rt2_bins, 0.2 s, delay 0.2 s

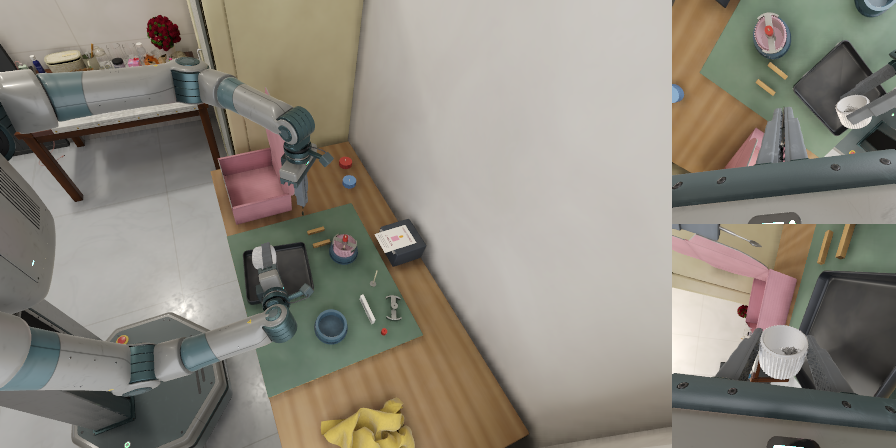R 559 -1 98, 14 93 -34, 10 -36 -93, 65. L 690 78 217, 3 -4 -100, -69 -72 0, 3. Base. Camera 488 -554 989, 27 54 -80, 92 -38 6

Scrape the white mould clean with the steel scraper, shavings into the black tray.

0 127 128 126 135 156 119 144 128 128 128 128 128 128 255 128 128 128
